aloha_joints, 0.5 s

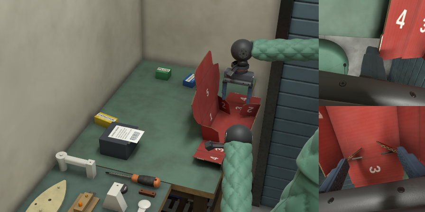R joints 17 58 -32 108 65 -86 -72, 626 -431 887, -3 14 -99, 97 22 0, 88. L joints 13 20 -57 119 18 -87 74, 481 -89 827, 23 -28 -93, 15 -94 32, 0. Torso joints 855. Camera -6 1067 1902, 47 -69 -55, -83 -56 0
[0.225, 0.357, -0.998, 2.082, 0.316, -1.514, 1.293, 0.00, 0.294, 1.018, -0.555, 1.880, 1.140, -1.502, -1.254, 0.80, 0.855]

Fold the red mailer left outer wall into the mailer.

[0.272, 0.277, -0.971, 2.130, 0.369, -1.529, 1.297, 0.13, 0.294, 1.012, -0.565, 1.869, 1.130, -1.506, -1.255, 0.81, 0.853]
